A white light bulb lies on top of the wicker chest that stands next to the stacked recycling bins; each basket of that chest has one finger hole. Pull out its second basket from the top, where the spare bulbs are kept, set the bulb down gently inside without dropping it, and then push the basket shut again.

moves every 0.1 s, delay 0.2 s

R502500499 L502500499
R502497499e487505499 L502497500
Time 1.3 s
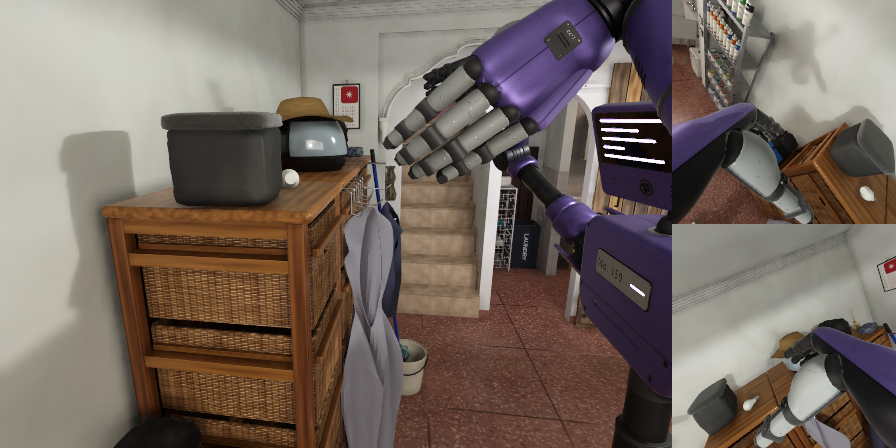C515 R592478578420538454444480580168t526482716i537682718m507683719r478684713l451681680e687540669 L539503419454548575565461565168t526518716i537318718m507317719r478316713l451319680e609551320

R502493499e478504497 L502493500e491499506
R502487500e472500496 L503487500e490494507
R502482500e471495495 L503482500e491488507
R502477499e471491493 L502477500e491484508
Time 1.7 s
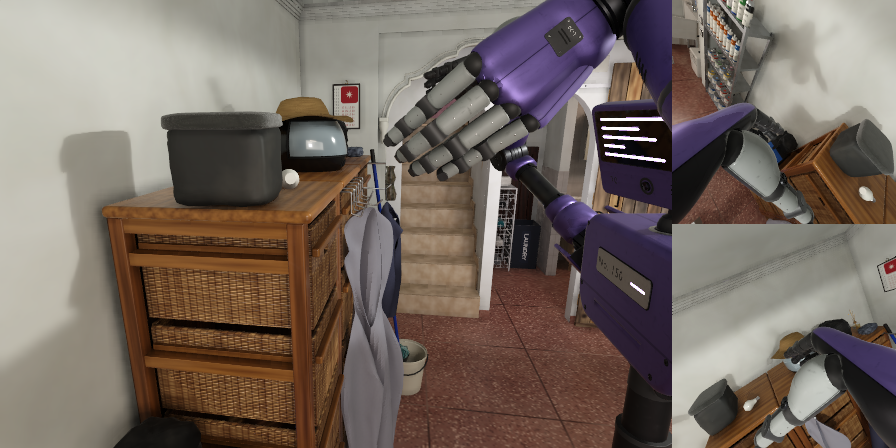C515 R592476578420538453444480580168t526482716i537682718m507683719r478684713l451681680e684540668 L540501419454548575565461565168t526518716i537318718m507317719r478316713l451319680e609550320

R502473498e472488491 L503473500e491481510
R502476499e476489493 L502475500e492482508
R502478499e479490495 L502477500e493484506
R501480499e482491497 L502480500e492486505
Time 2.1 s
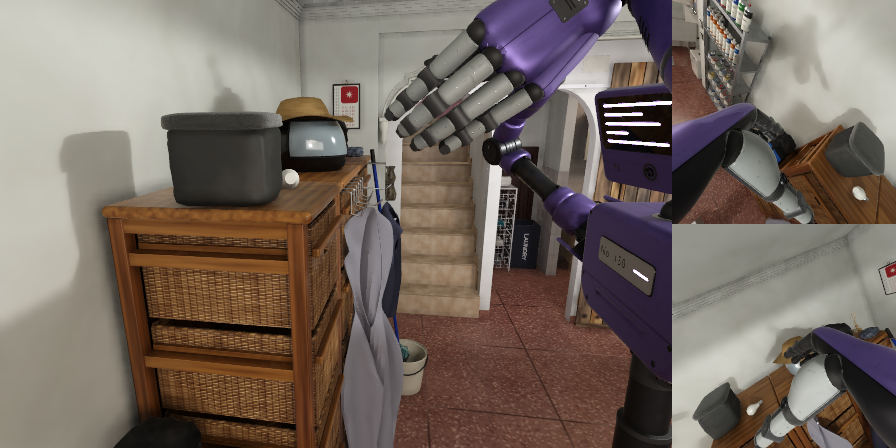C515 R592465578420538453443480580168t526482716i537682718m507683719r478684713l451681680e675534665 L540491419454548575565461565168t526519716i537318718m507317719r478316713l451319680e608541321

R501480499e482491497 L502480500e492486504
R502478499e482491497 L502479500e493485504
R502478499e483490496 L502478500e493484505
R502478499e483490496 L503478500e492484506
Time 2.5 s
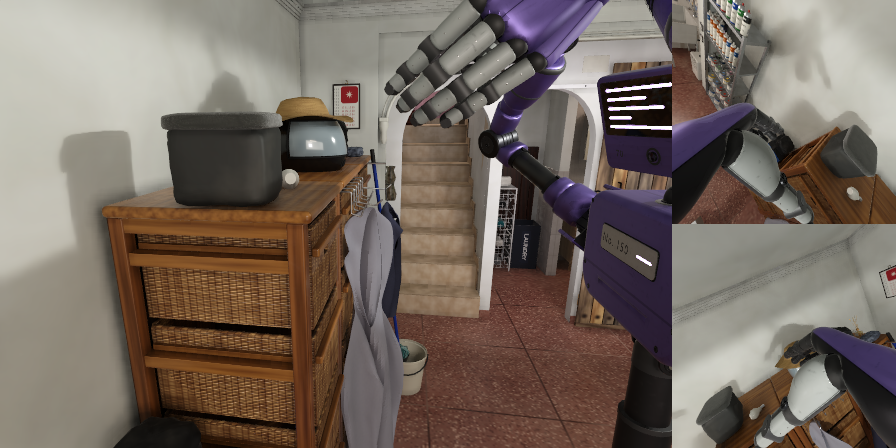C515 R592457578420538453444480580168t526481716i537682718m507683719r478684713l451681680e670526663 L540482419454548575565461565168t526518716i537318718m507317719r478316713l451319680e607533322

R502478500e483490496 L502478500e492485506
R502479499e483491497 L502480500e492486505
R501479499e483491496 L502479500e492485505
R501479499e483492496 L502479500e492485505
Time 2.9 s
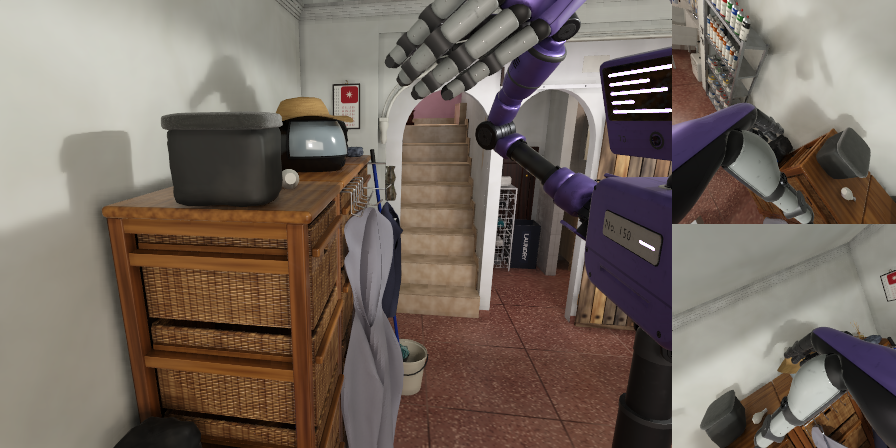C515 R592447578420538453444480580168t526482716i537682718m507683719r478684713l451681680e666518661 L540473419454548575565461565168t526518716i537318718m507317719r478316713l451319680e607523322

R502479499e483492496 L502479500e492485506
R502480499e483492496 L503479500e492486505
R502479499e481492495 L503478500e492485505
R502479499e480493494 L502479500e492485505
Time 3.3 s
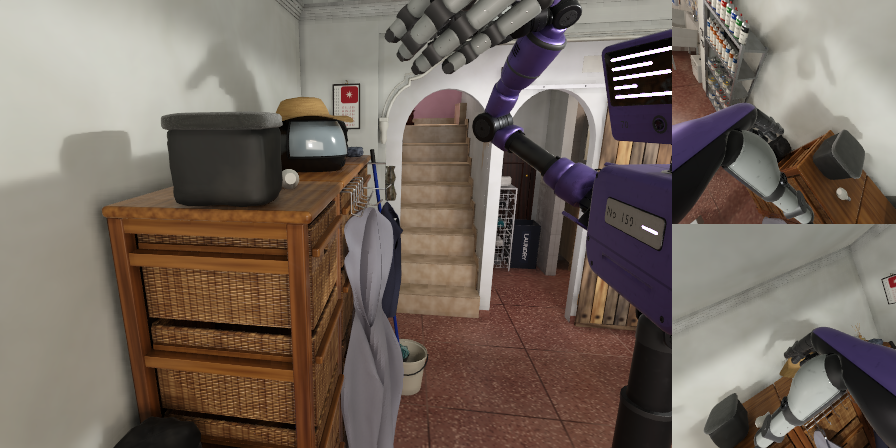C515 R592439578420538453444480580168t526481716i537682718m507683719r478684713l451681680e662510659 L540464419454548575565461565168t526518716i537318718m507317719r478316713l451319680e607515322

R502482499e480496495 L502483500e492487504
R502489499e480500496 L502488500e492492503
R502494499e484506497 L502493500
hold
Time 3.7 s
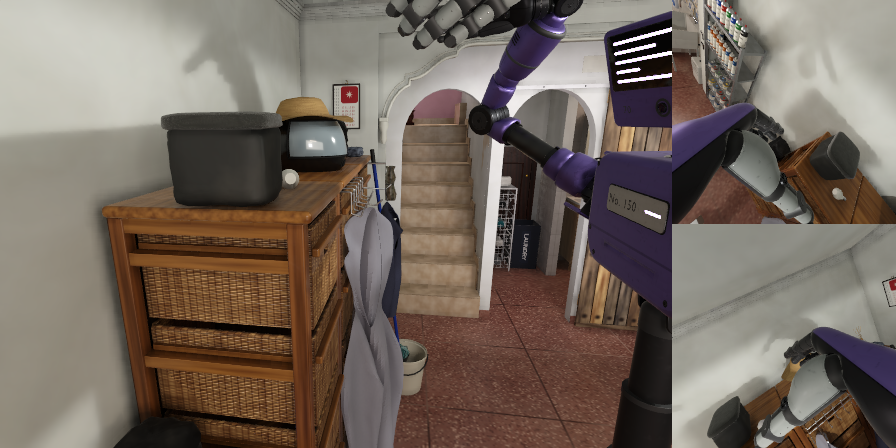C515 R592431578420538453444480580168t526482716i537682718m507683719r478684713l451681680e657503656 L540456419454548574565461565168t526519716i537318718m507317719r478316713l451319680e607506322

L502499500
hold
hold
hold
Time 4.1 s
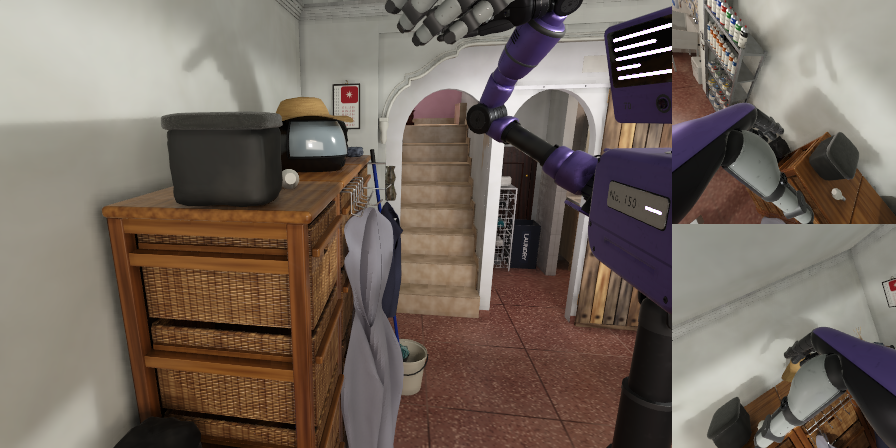C515 R591430578420538453444480580168t526481716i537682718m507683719r478684713l451681680e654502655 L539456419454548575565461565168t526518716i537318718m507317719r478316713l451319680e606505322

Ri499500500m500495500
Ri496500500m500466495r500478502l501494503
Ri493500499m501418469r500432488l504453512
Ri492500499m503406428r503395442l511404488
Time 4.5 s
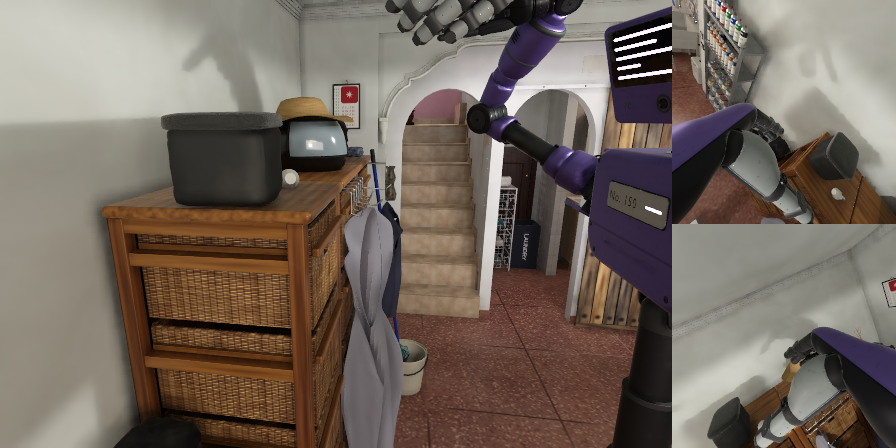C515 R592430578420538454444480580168t526482716i536682718m507679719r478683713l451680680e654501655 L539455419454548575565461565168t526519716i537318718m507317719r478316713l451319680e606505322

Ri494501499m504438423r505417413l512399437
Rm503479448r503464423l507443420
Ri499500500m501498483r501495463
Rm500499494r500500489l499505482
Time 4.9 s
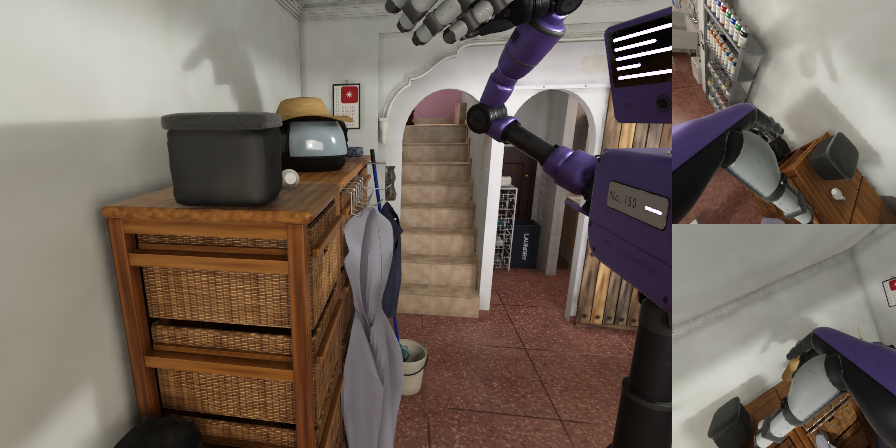C515 R592430578420538453444480580123t526481716i527683717m510577641r482570639l462568643e654501655 L539455419454548575565461565168t526518716i537318718m507317719r478316713l451319680e606505322

Rr500500496l500502494
Rl500501495
R501501498l501500497e495512504
R496510494499499501500l501500497e497518509
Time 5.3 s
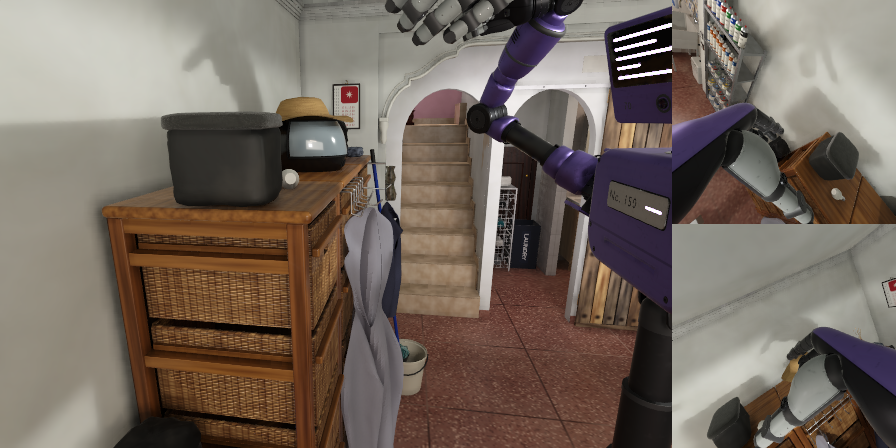C515 R592430578420538454444480580122t526481716i527683717m511576630r482570616l462569608e655501655 L539455419454548575565461565168t526518716i537318718m507317719r478316713l451319680e607505322

R490521490498498501500
R482533486498497501500
R477541483498497500500
R475545480497497500500
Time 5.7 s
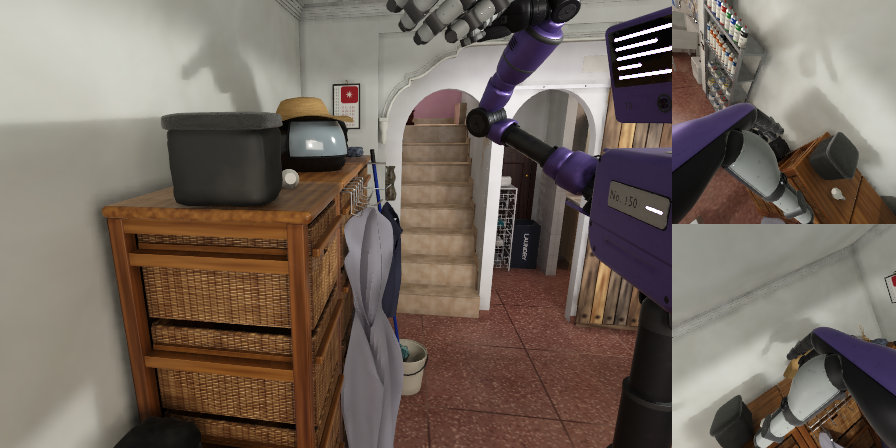C515 R588437575420536452443480580122t526481716i527683717m511576630r482570615l463569604e654505657 L540455419454548575565461565168t526519716i537318718m507317719r478316713l451319680e606505322

R477544479497496500500e482546506
R479544479497496499500e485545506
R480543481497496499500
R480544481498496499500
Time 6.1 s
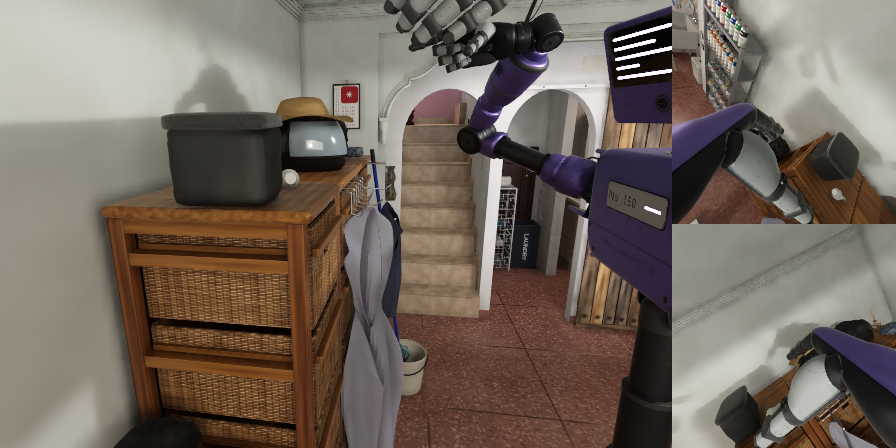C515 R576456566422532447440483578122t526481716i527683717m511576630r482570615l463569604e648520660 L539456419454548575565461565168t526518716i537318718m507317719r478316713l451319680e606505322

R478544481498497499500
R478545480497497499500e489547502
R479545480497496499500e492548502
R481545480497496499500e493549501
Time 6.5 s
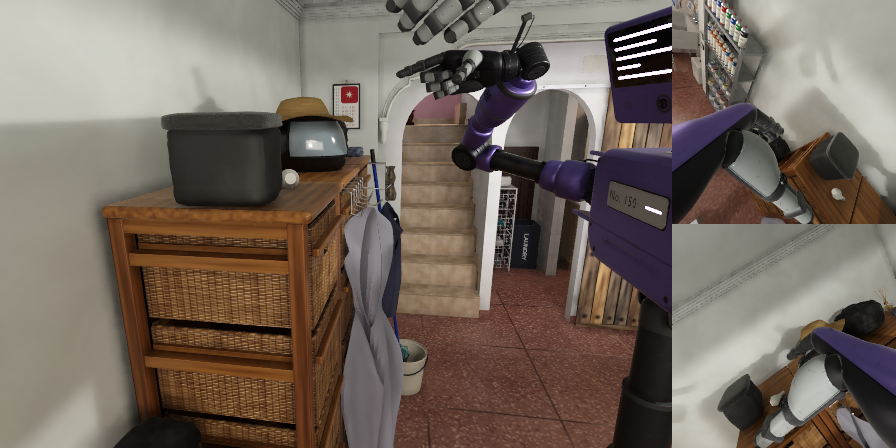C515 R566476558424530442436486576122t526481716i527683717m511576630r482570615l463569604e642536661 L539455419454548574565461565168t526519716i537318718m507317719r478316713l451319680e607505322

R482545481496497500500e493549498 Le492506506
R482546481496497500500e495550497
R481546480496497500500e497549497
R482547480497497499500
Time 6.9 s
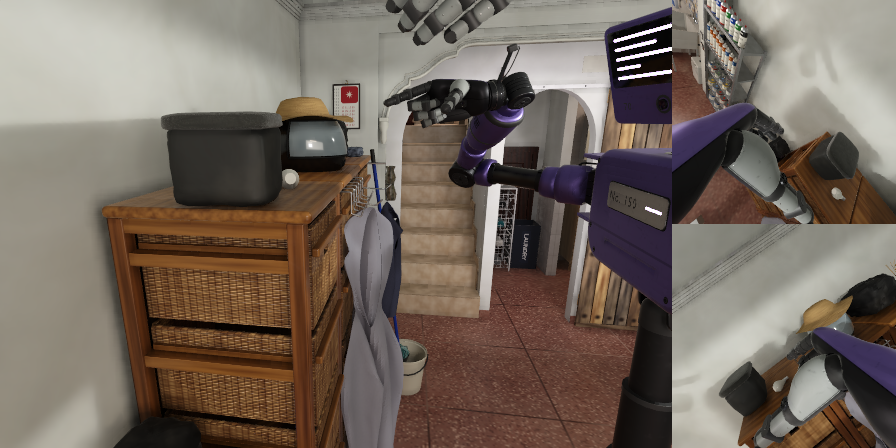C515 R557496549427526437433489573122t526481716i527683717m511576630r482570615l463569604e640553661 L540455419454548575565461565168t526519716i537318718m507317719r478316713l451319680e606505322

R483547481496497499500
R485548481496497500500e502550493
R485548482496498500500e504548494
R486548483496498500500e506547493
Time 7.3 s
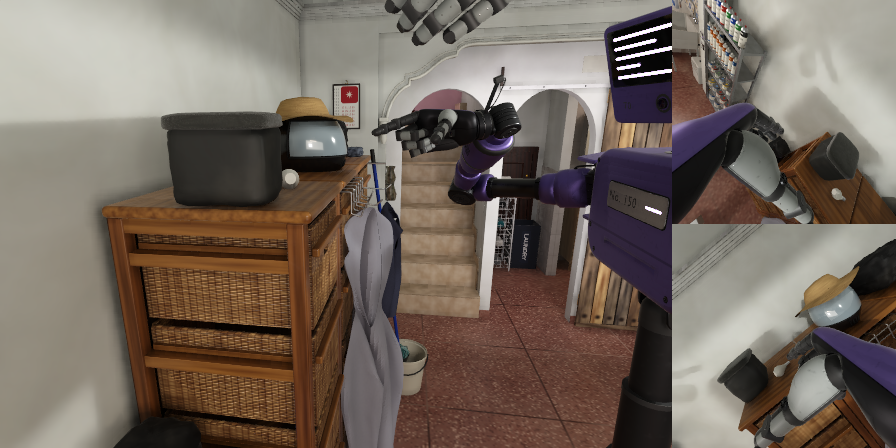C515 R548517540431523432429493570122t526481716i527683717m511576630r482570615l463569604e638572659 L539455419454548575565461565168t526519716i537318718m507317719r478316713l451319680e606505322

R487549482496498500500e508547493
R489551482496498500500e510547492
R491551483495499500500e512548491
R493552485495499500500e515548491
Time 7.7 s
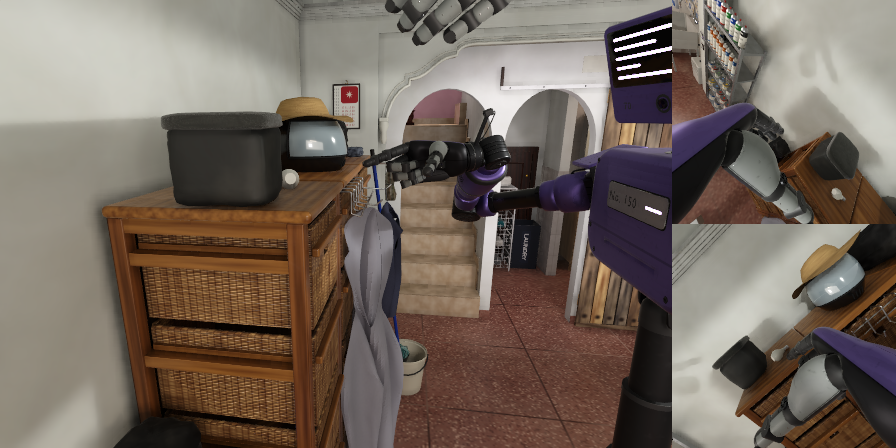C515 R542539532433518428426496568122t526481716i527682717m511576630r482570615l463569604e641590657 L539455419454548575565461565168t526519716i537318718m507317719r478316713l451319680e606505322

R495553486496499501500e518546491
R495554487496499501500e521545492
R495554489495499501500e523543491
R495555491496499500500e524540491
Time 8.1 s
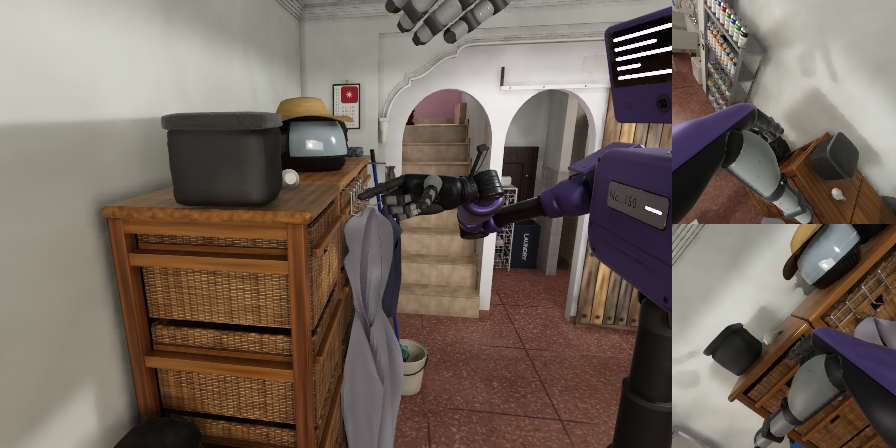C515 R538561525435513425425499566122t526481716i527682717m511576630r482570615l463569604e647610654 L539455419454548575565461565168t526519716i537318718m507317719r478316713l451319680e606505322

R496555492496499500500e525538491
R497555493496500501500e525536490
R497556493496500501500e525535488
R497556494496500500500e525533486
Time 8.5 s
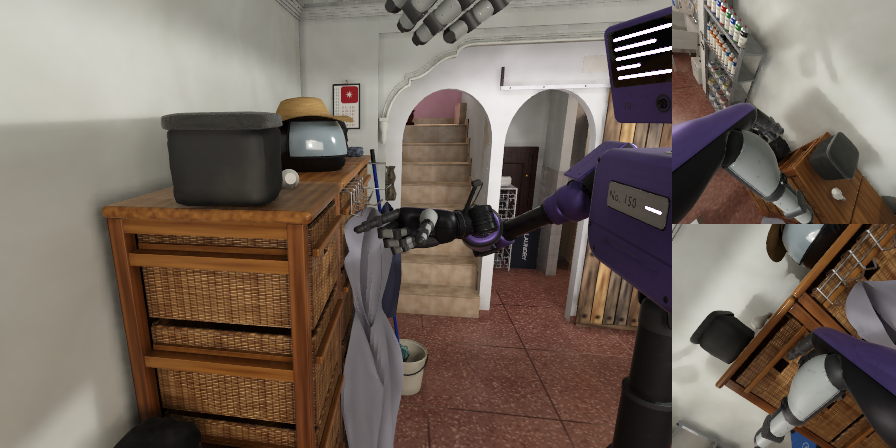C515 R536585520436507423423502564122t526481716i527682717m511576630r482570615l463569604e658628650 L539455419454548575565461565168t526518716i537318718m507317719r478316713l451319680e606505322

R497556495496500500500e525531485
R497556495496500500500e524530484
R496557496496500500500e522529481
R496556497496500500500e521528479
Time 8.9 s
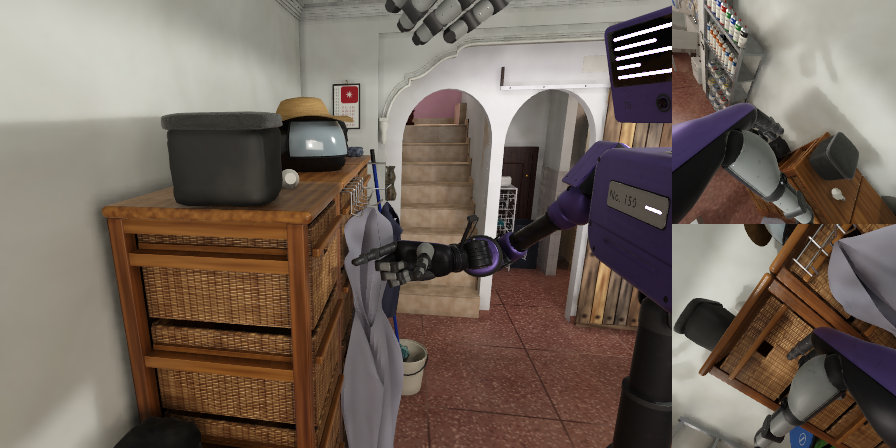C515 R534609517438502422422504562122t526481716i527682717m511576630r482570615l463569604e671643646 L539455419454548575565461565168t526518716i537318718m507317719r478316713l451319680e606505322

R495556498496500500500e520528477
R495556499496501500500e519527474
R495555499497501500500e518526471
R495552499497501500500e517526466
